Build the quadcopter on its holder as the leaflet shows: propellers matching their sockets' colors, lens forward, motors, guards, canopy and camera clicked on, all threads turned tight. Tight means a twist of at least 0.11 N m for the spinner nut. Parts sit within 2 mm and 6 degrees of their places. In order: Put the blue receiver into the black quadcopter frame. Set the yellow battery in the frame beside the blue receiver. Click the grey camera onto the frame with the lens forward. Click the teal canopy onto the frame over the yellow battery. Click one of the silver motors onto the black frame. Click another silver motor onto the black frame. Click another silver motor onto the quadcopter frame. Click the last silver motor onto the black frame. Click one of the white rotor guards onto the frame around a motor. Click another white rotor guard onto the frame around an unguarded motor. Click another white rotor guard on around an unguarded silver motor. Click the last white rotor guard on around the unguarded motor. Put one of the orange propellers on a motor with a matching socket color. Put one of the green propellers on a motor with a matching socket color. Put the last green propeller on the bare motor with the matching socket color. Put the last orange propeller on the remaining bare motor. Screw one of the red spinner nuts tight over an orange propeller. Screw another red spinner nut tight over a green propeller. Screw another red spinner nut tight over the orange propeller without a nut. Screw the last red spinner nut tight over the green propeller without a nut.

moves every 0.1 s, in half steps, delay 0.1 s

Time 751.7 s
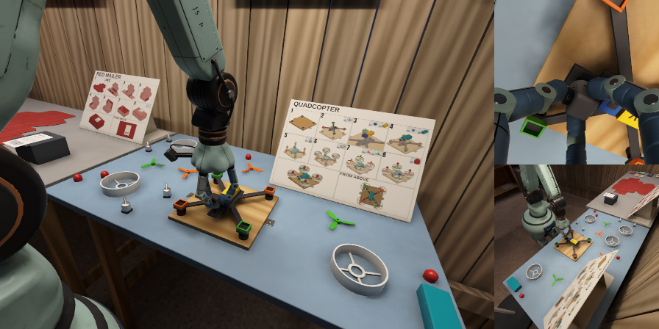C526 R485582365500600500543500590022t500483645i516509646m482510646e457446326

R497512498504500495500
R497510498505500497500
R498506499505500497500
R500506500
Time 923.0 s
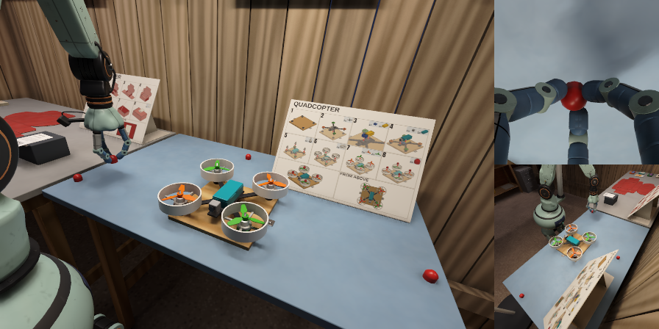C526 R406577406499600501499499600018t500482646i512507645m485511646e415447353

R571488459498428499500
R572490457498426499500
R573494456500428497500
R573496456500428497500m515486490
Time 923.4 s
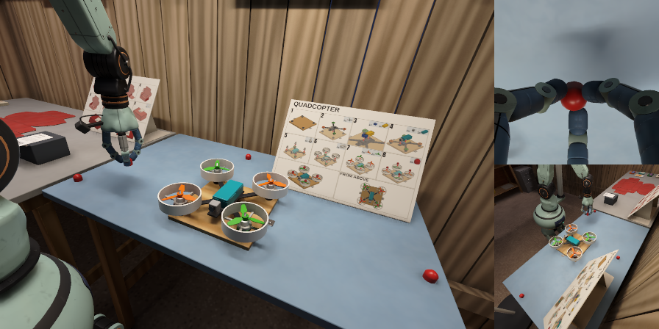C526 R422575397499600501446499584018t500482646i512507645m485510646e419443343

R572498457500426497500
R572498457500428497500
R573498456498426496500
R575500457498426496500i486492492m515486490
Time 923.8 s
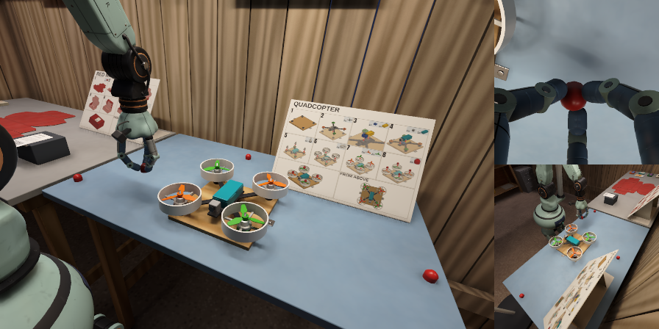C526 R437574387499600501410499544017t500482646i512507645m485510646e422441337

R573500456500428497500
R573500456500428497500
R567500461498432496500
R560502466497440498500i487492493m515485490
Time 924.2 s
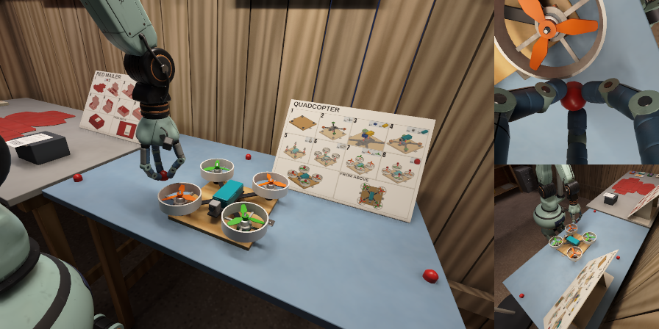C526 R453574377499600501400499490017t500482646i512507645m484510646e423441334

R547504473498454499500
R536504480500466497500
R524504486500476497500
R513504493498486499500t500513494i490494494m512487491
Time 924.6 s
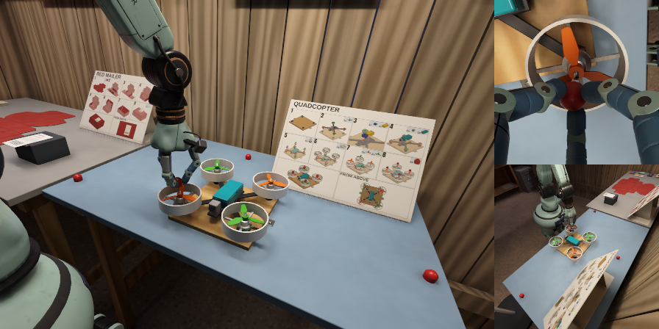C526 R462574372500600501409500459018t500481646i512507645m484509646e426441334

R507502498498492499500t500510495i494496496m510488493
R504502498t500511495i494496497
hold
hold
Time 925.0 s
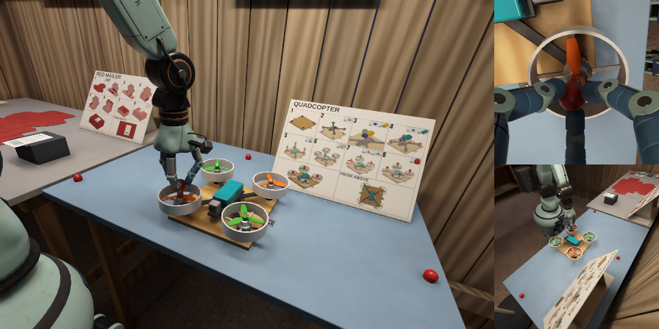C526 R464575371500600500411500454018t500481646i512507645m483508646e427442335

hold
R498504496
R497506495
R498504496t499512494i495496497
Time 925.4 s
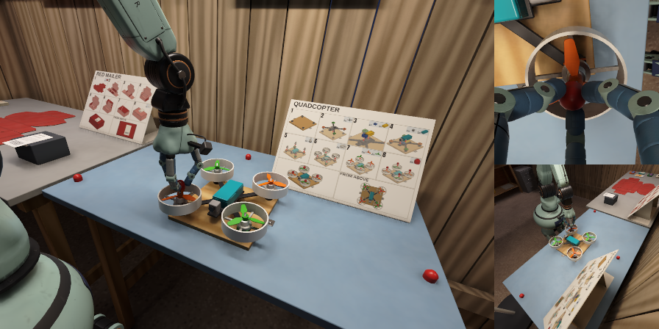C526 R463575370500600500411500454018t500481646i512507645m483508646e427442335

R500504497
R500506500
R500508500
R500510500
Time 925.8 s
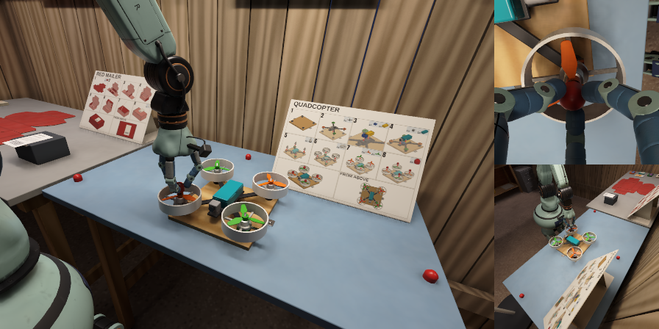C526 R463577370500600500411500455018t500481646i512507645m483508646e427442335

R500510500t499513494i496496498
R500508500
R499508502t499513494i495495497m512488492
Rt499515493i493494496m513487491
R500508500t499515493i491493495m514486490
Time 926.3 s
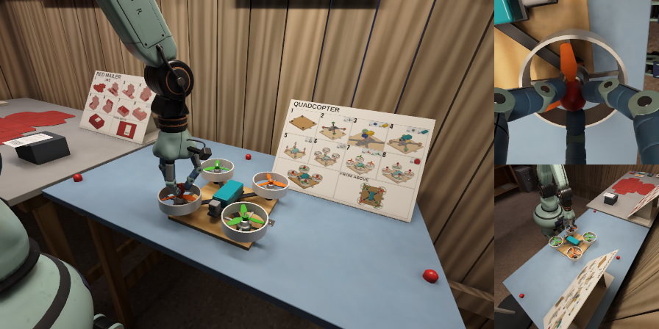C526 R463578370500600500411500455018t500481646i512507645m484508645e429442337

Rt499515493i490492495m515485490
Rt499515492
R500506500500502500500t499515493i491493495
R499506502500514500500
R497508500499534502500
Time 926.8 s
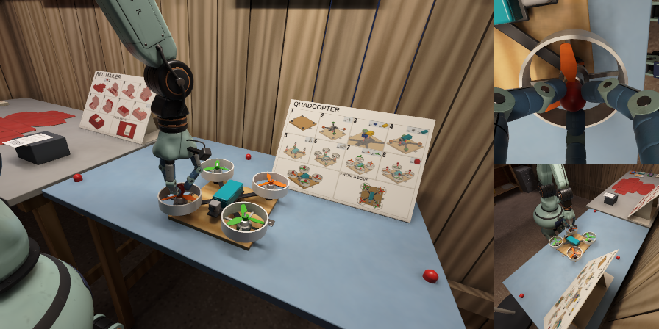C526 R463578370500600500411501455018t500481646i512506645m484508645e429442336

R497508500499564502500
R496506502500590500500
R498506503502602501500
R498508503502604501500
